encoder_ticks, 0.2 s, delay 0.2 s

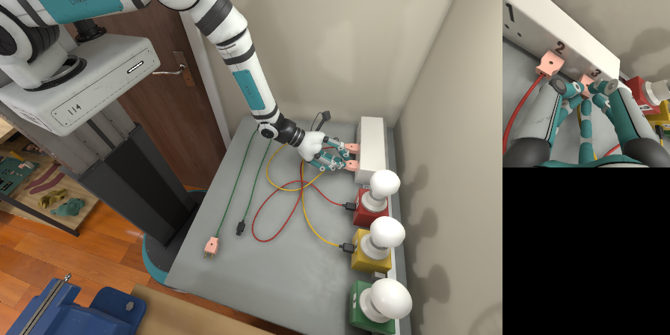R joints -32 79 86 24 -47 101, 694 307 52, 85 18 -49, 5 -96 -27, 19, tips 0 -19 146, 18 -6 146, 11 15 146, -9 12 144, -15 -5 145. Torso joints 864. Camera 742 -192 633, -40 48 -78, 86 48 -15
1686,2949,3031,2319,1509,3201,19,0,-19,146,18,-6,146,11,15,146,-9,12,144,-15,-5,145,864

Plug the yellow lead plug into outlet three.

1683,2939,3049,2319,1499,3204,55,0,-34,147,33,-11,147,20,28,147,-24,32,145,-33,-11,147,864
